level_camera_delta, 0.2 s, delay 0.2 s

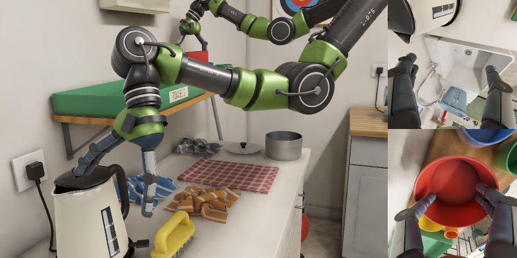R -13 49 1367, 0 100 0, 98 0 21, 77, tips 0 -42 147, 12 52 147, -12 53 147. L -150 232 500, -45 88 -16, 82 33 -47, 126, tips 0 75 145, 12 -74 147, -12 -74 147. Base. Camera 482, -1 26 96, 100 5 0

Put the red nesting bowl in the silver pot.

R567479484503500506549t500455488i500539485m500537485 L500500500500500500500 B500500500
